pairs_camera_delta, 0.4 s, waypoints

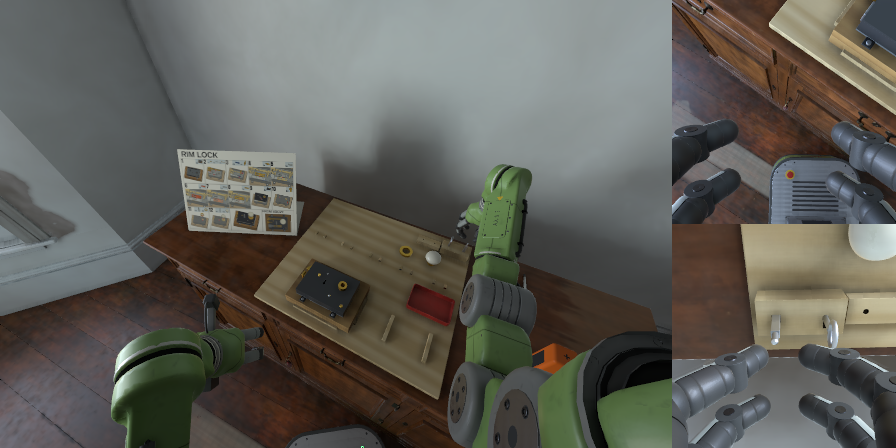R 432 29 817, 12 49 86, -88 -34 32, 18, tips 19 -17 146, 18 17 146, -18 17 146, -18 -17 146. L -202 242 518, -5 31 95, 99 -8 8, 58, tips 18 37 147, 18 -37 147, -18 -37 147, -18 37 147. Base. Camera 1694, 0 -68 -73

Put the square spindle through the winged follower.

R: position x=+3 y=+0 z=+4 rotation rx=+0.0 ry=+0.0 rz=+0.2 grip=+1 thumb thumb_x=+0 thumb_y=+0 thumb_z=+0 index index_x=+0 index_y=+0 index_z=+0 middle middle_x=+0 middle_y=+0 middle_z=+0 ring ring_x=+0 ring_y=+0 ring_z=+0 | L: position x=+3 y=-2 z=+3 rotation rx=+0.7 ry=-0.2 rz=+0.1 grip=-1 index index_x=+0 index_y=+0 index_z=+0 middle middle_x=+0 middle_y=+0 middle_z=+0 ring ring_x=+0 ring_y=+1 ring_z=+1 | base forward=+0 left=+0 turn_left=+0.0
